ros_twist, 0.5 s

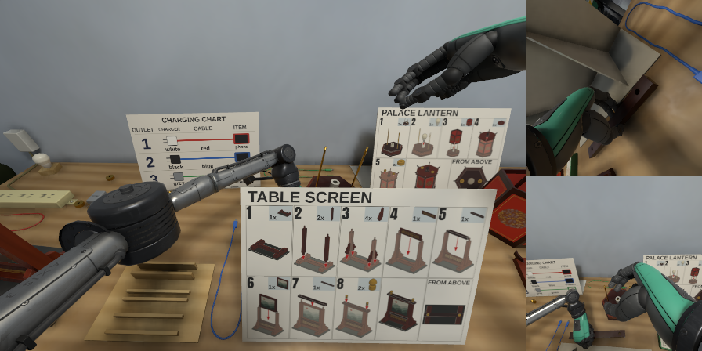R 487 -237 1181, 16 62 -77, 97 -25 1, 28, tips 15 25 125, 24 68 126, 6 68 125, -10 41 66, -22 39 59. L 466 -104 820, 1 -38 -93, 100 0 1, 21, tips 16 -30 124, 23 -68 124, 6 -65 126, -10 -42 56, -22 -41 51. Base. Head 0 30. Camera 161 0 1276, 78 0 -63, 0 -100 0

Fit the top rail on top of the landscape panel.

right_twist: {linear: {x: 0.000, y: 0.000, z: 0.000}, angular: {x: 0.00, y: 0.00, z: 0.00}}
right_gripper: {position: 0.029}
right_thumb: {thumb_x: 0.000, thumb_y: 0.000, thumb_z: 0.000}
right_index: {index_x: 0.000, index_y: 0.000, index_z: 0.000}
right_middle: {middle_x: 0.000, middle_y: 0.000, middle_z: 0.000}
right_ring: {ring_x: 0.000, ring_y: 0.000, ring_z: 0.000}
right_little: {little_x: 0.000, little_y: 0.000, little_z: 0.000}
left_twist: {linear: {x: 0.008, y: 0.033, z: 0.085}, angular: {x: 0.03, y: -0.10, z: 0.28}}
left_gripper: {position: 0.007}
left_thumb: {thumb_x: -0.001, thumb_y: 0.000, thumb_z: 0.000}
left_index: {index_x: 0.000, index_y: 0.000, index_z: 0.000}
left_middle: {middle_x: 0.001, middle_y: -0.002, middle_z: 0.001}
left_ring: {ring_x: -0.002, ring_y: -0.001, ring_z: -0.001}
left_little: {little_x: 0.000, little_y: 0.000, little_z: 0.000}
cmd_vel: {linear: {x: 0.000, y: 0.000}, angular: {z: 0.000}}
head: {pan: 0.00, tilt: 0.00}
